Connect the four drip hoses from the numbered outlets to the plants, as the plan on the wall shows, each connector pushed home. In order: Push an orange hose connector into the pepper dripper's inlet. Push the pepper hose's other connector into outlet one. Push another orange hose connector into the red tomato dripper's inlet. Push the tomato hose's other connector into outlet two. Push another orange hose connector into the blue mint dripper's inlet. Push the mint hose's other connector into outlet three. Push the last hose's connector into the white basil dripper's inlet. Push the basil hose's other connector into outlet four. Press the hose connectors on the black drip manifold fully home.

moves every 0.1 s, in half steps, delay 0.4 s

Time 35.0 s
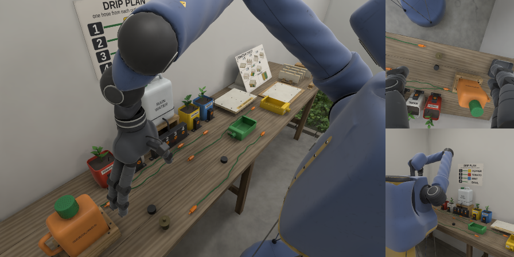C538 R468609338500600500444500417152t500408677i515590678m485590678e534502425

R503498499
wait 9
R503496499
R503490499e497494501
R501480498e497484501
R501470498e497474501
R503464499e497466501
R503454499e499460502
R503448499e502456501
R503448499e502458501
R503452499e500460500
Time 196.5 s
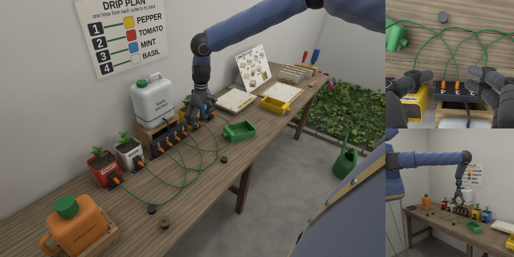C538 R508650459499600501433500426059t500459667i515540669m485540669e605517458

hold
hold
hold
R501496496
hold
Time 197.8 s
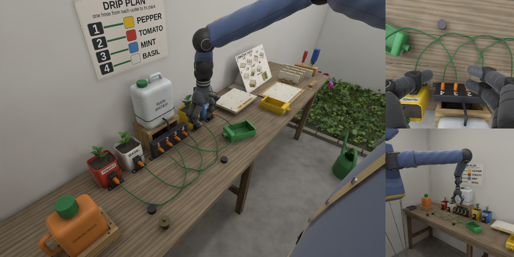C538 R509648457499600500433500426058t500459667i515539668m485539668e606514458

R434560529t500502500i500490500m500493500
R441564525t500503500i500495500m500495500e428546483
R447568521t500504500i500496500m500495500e434548483
R457572515503500503500t500507500e445554482
R467572512t500505500
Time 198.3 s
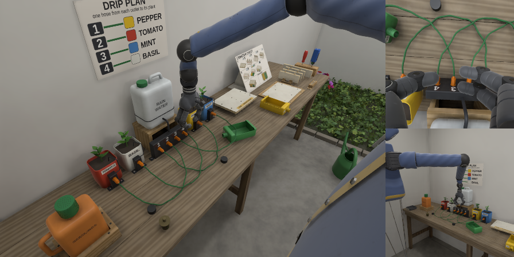C538 R494660464501600499433500426031t500470658i515524660m485524660e591522457

R474562510t500505500
R482558503t500500499
R491528503t500502498i500497499m500498499
Rt500502500i500499500m500501500
R501496498t500503499i500498499m500498499
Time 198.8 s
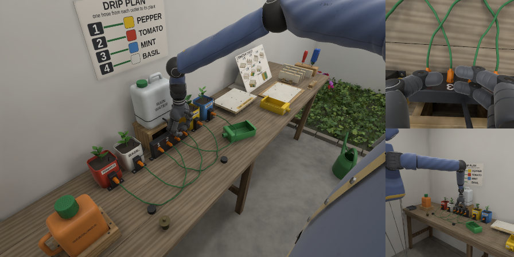C538 R482681470501600499433500426018t500478659i515518660m485518660e572537451

Rt500502501i500501500m500501500
hold
Rt500500501
hold
hold
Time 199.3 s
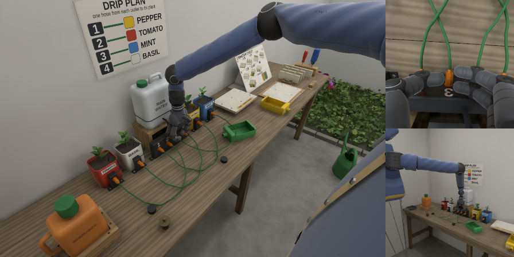C538 R480685470500600500433500426014t500480658i515516659m485517660e570540451

R501496498
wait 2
R499498497
R498504499
R496518499
R496526499
R496528499
R497522501
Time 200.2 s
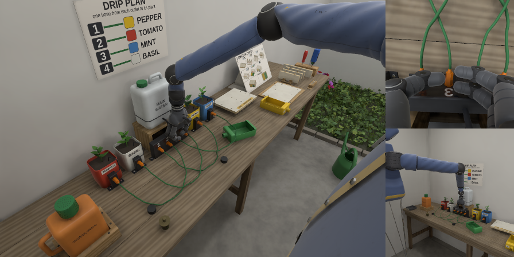C538 R480686471500600500433500426015t500481659i515517660m485518660e570541450

R498518499
R499510497
hold
R501504498m500501501
Ri500496500
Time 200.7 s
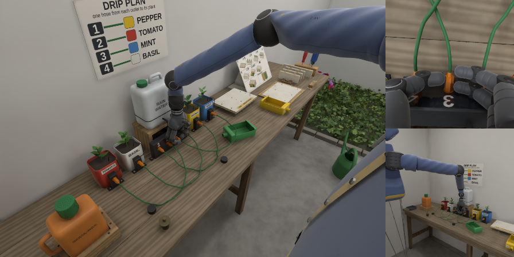C538 R479693471500600500433500426014t500481659i515517660m485518660e567546449

hold
Ri500496500
Ri500495500
hold
Ri500495500
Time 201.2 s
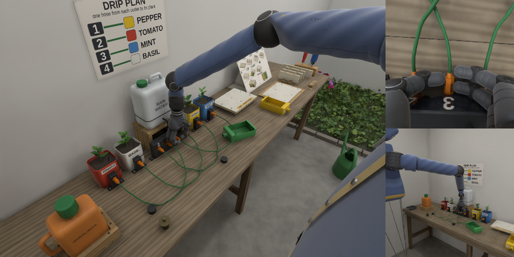C538 R479693472499600500433500426012t500481658i515515660m485517659e568546449

Ri500495500
Ri500495500
Rt500504498i500497498m500498499
Rt500513493i500491494m500491496
Rt500521488i500485490m500485493
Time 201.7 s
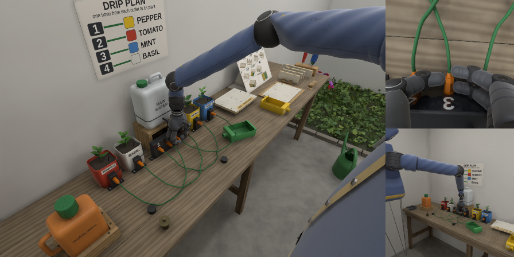C538 R479693472499600500433500426010t500481659i515510661m485517659e568546449

Rt500522487i500483489m500484492
R499498496m500484492
Ri500482489
Rm500483492
hold
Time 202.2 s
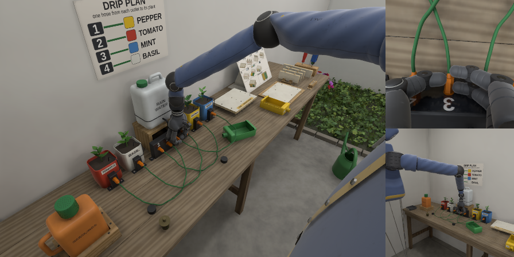C538 R479694472499600500433500426006t500484657i515509660m485515658e568547449

hold
R496496501
R492496506e480502489
R490496505
R489494507
hold
R492496506
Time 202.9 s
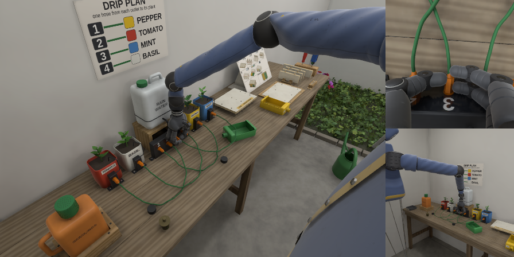C538 R479694472500600500433500426005t500484658i515509660m485515659e567546448

R496498501
R499498497
R501500496
hold
hold
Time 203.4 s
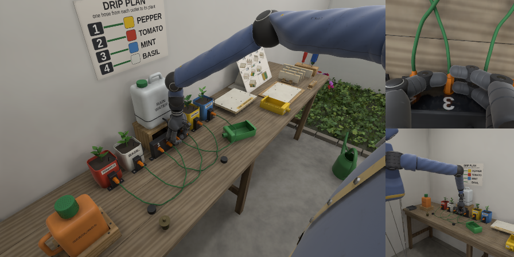C538 R479694472499600501433500426005t500484658i515509660m485515659e567546448

Rt500519488i500484490m500485492
Rt500510494i500494495m500492496
Rt500500499i500505499m500499500
Rt500496501i500509500m500503501
Ri500509500
Rt500497501m500503501
Ri500502500
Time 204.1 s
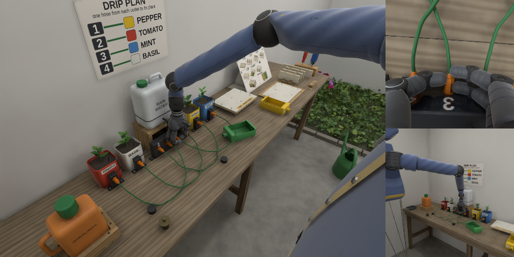C538 R479694472499600500433500426006t500484658i515510660m485515659e567546449

hold
R501486496t500490502i500505500m500511502
R502466494t500489502m500513502
R511442487t500488501i500507500m500514501
R525422476t500488500i500512501m500513500
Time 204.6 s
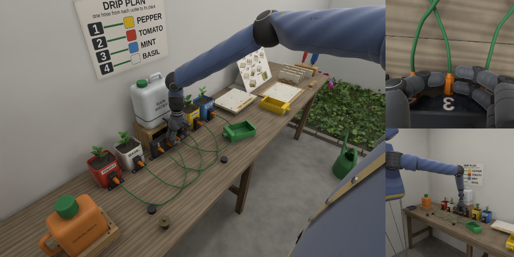C538 R479694472500600500433500426014t500481658i515519660m485516659e567546448

R536410466t500489506i500516509m500513508e548444522
R546410456t500492507e550438521
R548412450
R550414449i500502502
R551416447t500500501
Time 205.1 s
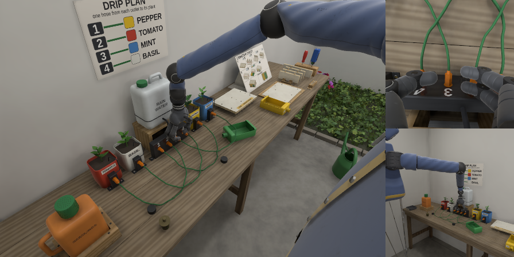C538 R484678467499600501433500426049t500463661i515533663m485536663e576535453

R549416447
R543424451e544458506
R536438459t500499500e535464503
R524458472
R511480487
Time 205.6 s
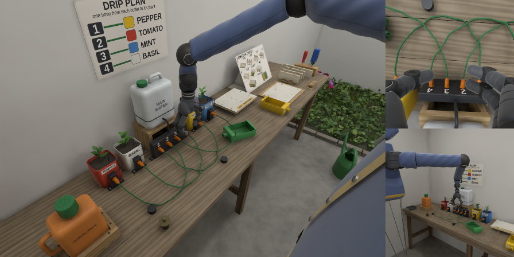C538 R496656454499600501433500426059t500459667i515540669m485541669e594521457

hold
hold
hold
hold
hold
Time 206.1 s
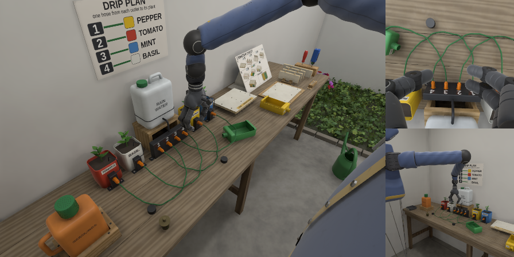C538 R502647448500600500433500426060t500458667i515540669m485541669e599515457

R502496494
hold
hold
hold
hold
hold
